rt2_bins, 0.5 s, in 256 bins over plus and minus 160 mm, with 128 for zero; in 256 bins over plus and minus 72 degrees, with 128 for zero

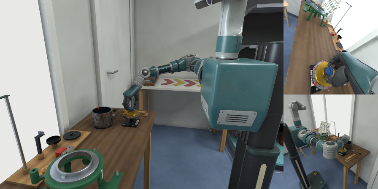R 454 -293 100, 2 3 -100, 64 77 4, 29, tips 14 25 124, 24 69 125, 6 69 125, -10 43 56, -22 42 51. Base. Camera 236 613 469, 16 -94 -29, -99 -17 0

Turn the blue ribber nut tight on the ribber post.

0 128 128 128 128 128 223 155 128 126 128 128 129 128 128 129 128 128 126 133 128 127 133 128 128 128
